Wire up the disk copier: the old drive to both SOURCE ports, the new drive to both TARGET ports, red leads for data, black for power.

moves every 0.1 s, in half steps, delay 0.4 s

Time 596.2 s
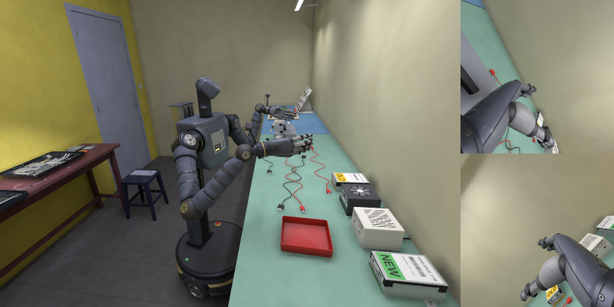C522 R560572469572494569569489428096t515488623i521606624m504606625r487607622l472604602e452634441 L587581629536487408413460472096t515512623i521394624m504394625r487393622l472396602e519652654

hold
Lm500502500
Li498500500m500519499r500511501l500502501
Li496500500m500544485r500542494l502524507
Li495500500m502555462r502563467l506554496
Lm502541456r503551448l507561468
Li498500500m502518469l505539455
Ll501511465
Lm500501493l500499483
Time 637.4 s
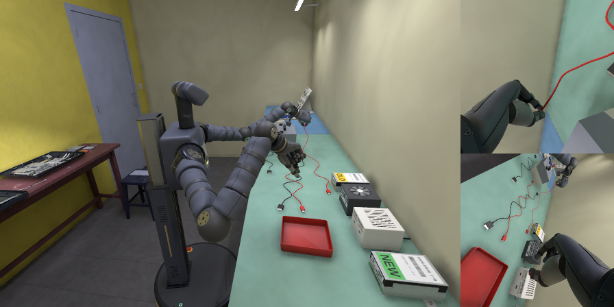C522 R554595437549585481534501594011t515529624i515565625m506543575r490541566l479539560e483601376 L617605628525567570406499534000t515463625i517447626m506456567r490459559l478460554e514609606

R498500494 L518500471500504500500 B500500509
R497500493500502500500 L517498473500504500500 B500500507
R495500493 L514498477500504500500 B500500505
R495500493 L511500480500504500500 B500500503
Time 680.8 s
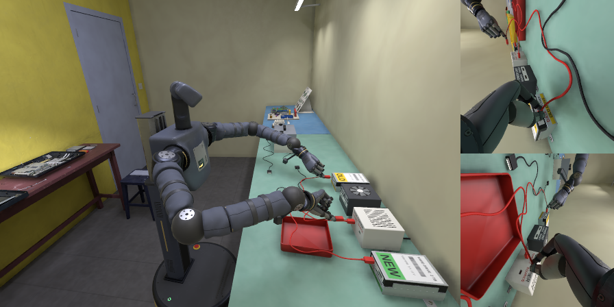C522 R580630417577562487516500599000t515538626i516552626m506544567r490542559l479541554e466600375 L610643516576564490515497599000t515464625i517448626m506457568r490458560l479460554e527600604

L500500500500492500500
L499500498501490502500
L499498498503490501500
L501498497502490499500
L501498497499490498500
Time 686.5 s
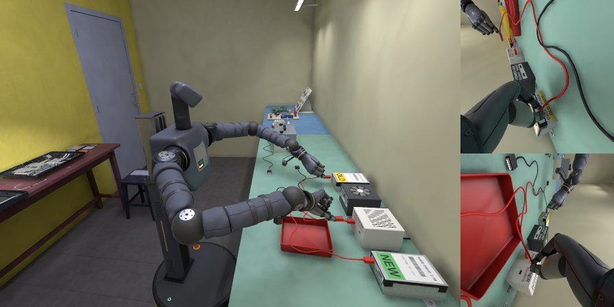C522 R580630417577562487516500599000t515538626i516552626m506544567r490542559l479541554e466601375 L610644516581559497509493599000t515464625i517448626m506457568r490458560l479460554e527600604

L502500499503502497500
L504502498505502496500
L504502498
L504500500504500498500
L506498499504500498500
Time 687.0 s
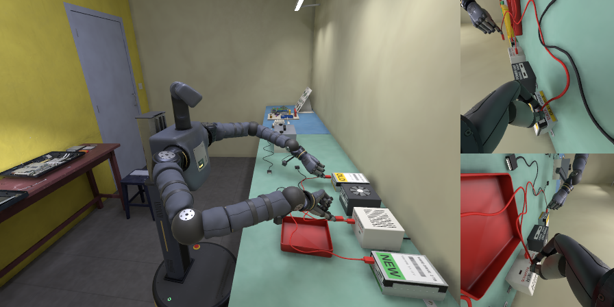C522 R580630417577562487516500599000t515538626i516552626m506544567r490542559l479541554e466601375 L610643516581559497509494599000t515464625i517448626m506457568r490458560l479460554e527600604

L508498499504500498500
L511500500504500498500t500489497i501507497
L511500500504500498500t500488497i501508497m500499499l500499500
Li502509497m500499498r500500499l500499499
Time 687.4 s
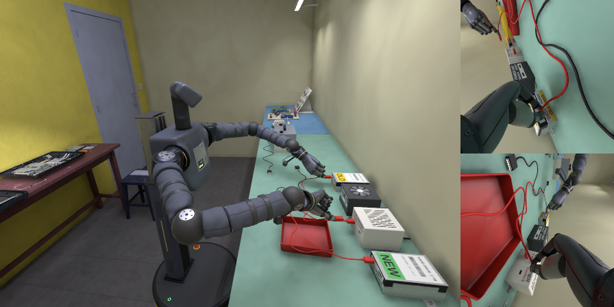C522 R580630417577562487516500599000t515538626i516552626m506544567r490542559l479541554e466601375 L611644516582558498509490599000t515464625i517448626m506457568r490458560l479460554e528600603

Lt500485496i502510497r500499498l500499498
Lt500484495i502511496m500500497
Lr500499498l500499498
Lm500499498r500499498
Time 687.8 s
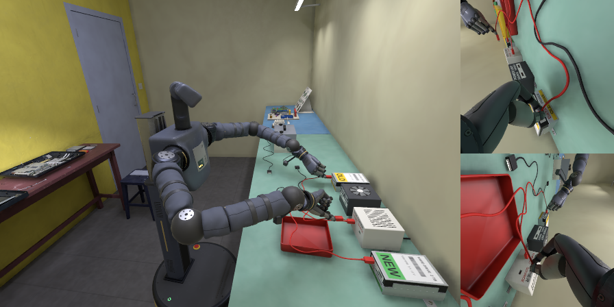C522 R580630417577562487516500599000t515538626i516552626m506544567r490542559l479541554e466601375 L611643516582557499509488599000t516465626i517450625m506456567r490458560l479460554e528600602

hold
L512500502502498499500
L515500500
L520500500
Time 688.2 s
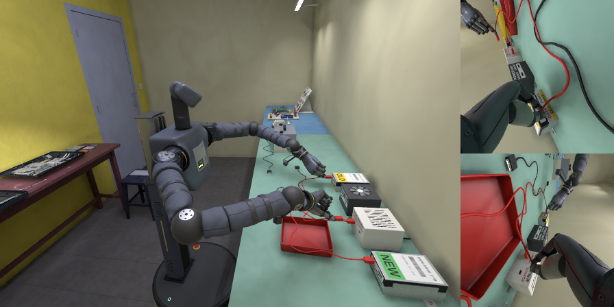C522 R580630417577562487516500599000t515538626i516552626m506544567r490542559l479541554e466601375 L611643516582557499509488599000t517463626i517448626m506456564r490457557l478458552e528600602

L522500501
L522502501
L525500502501498497500
L522502501
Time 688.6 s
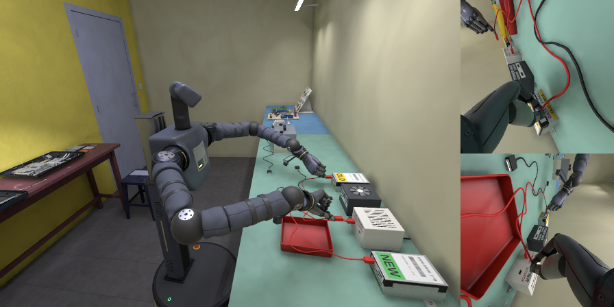C522 R580630417578562487516500599000t515538626i516552626m506544567r490542559l479541554e466601375 L612643516582557500509487599000t517463625i517448626m506455563r490457556l478458551e529600601

L525500502
L525500502499498498500
hold
hold
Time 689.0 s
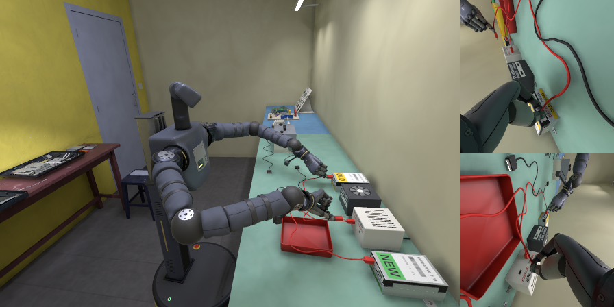C522 R580630417578562487516500599000t515538626i516552626m506544567r490542559l479541554e466601375 L613643515582557501508487599000t517463626i517449626m506455563r490457556l478458551e530599600

L519500503
L512500502t498485496i501511496
L505500502500500500500t498490497i500505498m500501502r500501501l501501501
R504504500 L498500501t498500499i499494500m500501506r500502506l501503503
R513514499502502499500 Lt498507499i498484501m500502508l501502507
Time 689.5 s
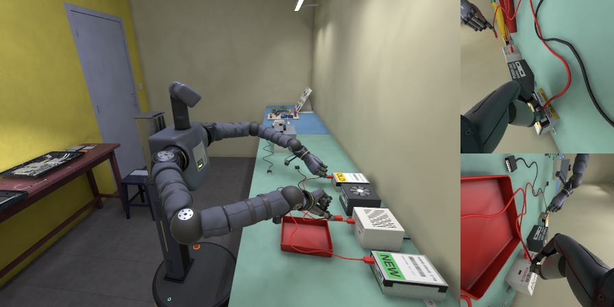C522 R579629417578562487516500599000t515538626i516552626m506544567r490542559l479541554e466601375 L613643515582558501508487599000t517464626i517449626m506455563r490457556l478458551e530599600

R521528498504504500500 L500500500t498508499i498482501m500501508
R527538497504506500500 Lt499508499i498485498m500500506r500500502l500500504
R532542497504506500500e521516515 L496500502t500503499i500496498m500500502r500500502
R532542497504506500500 L492496501m500500501l500500502
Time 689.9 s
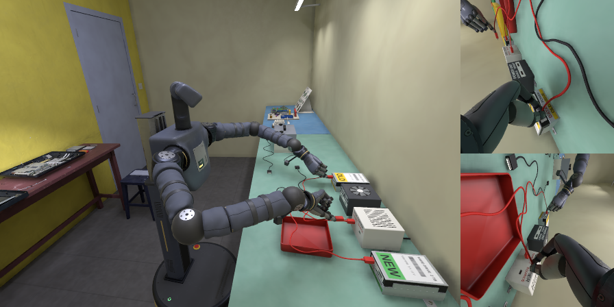C522 R581630417577562487516500599000t515538626i516552626m506544567r490542559l479541554e466601375 L613643515582558501508487599000t516465625i517448626m506456567r490459560l479460553e529599600

R532534499504506500500 L490488502t500499500i500502500r500500502
R530522498 L490474502i500502501l500500501
R524510496 L487462501r500501501
R512502497 L482458503r500501501
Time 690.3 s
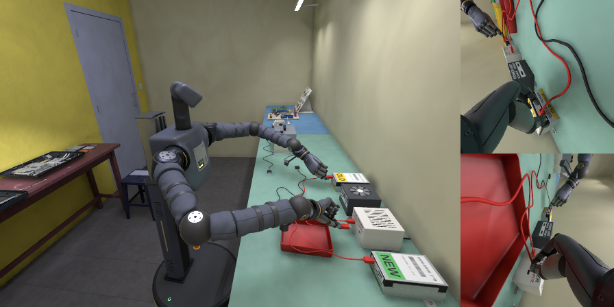C522 R588640416577563486521496598000t515538626i516552626m506544567r490542559l479541554e472605379 L612643515582558501508487599012t515472624i515434625m506456574r490459564l479461559e529599601

L476458504
L472458505
R500500500 L472458505
L477466503
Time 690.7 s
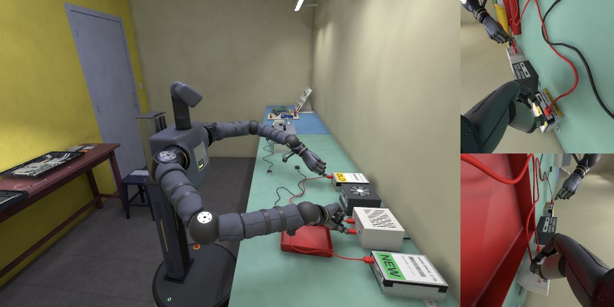C522 R593643415576563486522495597000t515538626i516552626m506544567r490542559l479541554e475608381 L610637516582557501508487599011t515471624i515435626m506457574r490459565l479461560e528598603

L486476502
L492488501
hold
hold
